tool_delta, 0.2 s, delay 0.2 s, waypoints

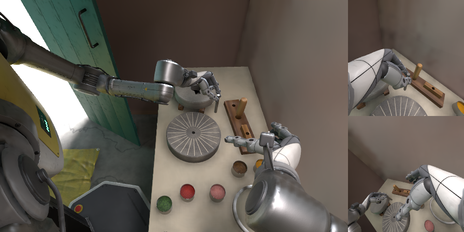R 170 410 270, -30 53 79, 95 16 26, 104, tips 9 -10 133, 25 112 135, 7 113 135, -11 113 131. L 145 589 561, 59 74 -33, -50 1 -87, 0, tips 17 -39 134, 17 -62 135, 7 -49 68, -11 -46 60. Base. Camera 1504, -3 78 62, 100 4 0

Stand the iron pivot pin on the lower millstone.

R501500501500500500500 L466585490499500501499t501488497i502510497m500500500r500501501 B500500500
